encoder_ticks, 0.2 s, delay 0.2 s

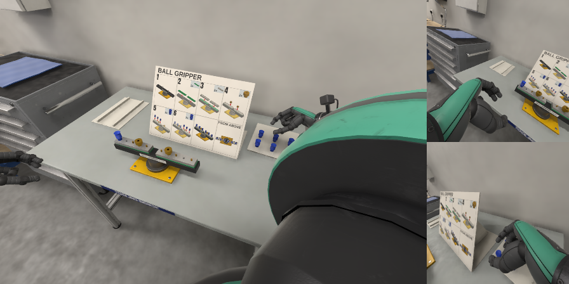R joints -46 31 60 106 95 -48 9, 295 -566 157, 54 51 -67, 72 -69 6, 19, tips 15 23 125, 15 71 125, 6 43 74, -10 40 66, -21 39 60. L joints 35 13 -6 78 61 -73 12, 588 93 183, -15 -75 -64, -98 20 0, 40, tips 15 -19 124, 24 -75 125, 7 -74 125, -10 -40 66, -22 -39 59. Torso joints 366. Base. Head -42 43. Camera 72 -55 568, 53 -49 -70, -67 -74 2
1528,2396,2727,3255,3132,1498,2155,19,15,23,125,15,71,125,6,43,74,-10,40,66,-21,39,60,2447,2192,1976,2938,2743,1222,2180,40,15,-19,124,24,-75,125,7,-74,125,-10,-40,66,-22,-39,59,366,0,0,2048,1570,2538

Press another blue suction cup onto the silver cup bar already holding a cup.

1574,2368,2689,3129,3150,1535,2041,19,15,23,125,15,71,125,6,44,74,-10,40,66,-21,39,60,2448,2193,1976,2939,2743,1221,2181,40,15,-20,124,24,-74,125,7,-74,125,-10,-40,66,-21,-39,59,365,0,0,2048,1572,2537
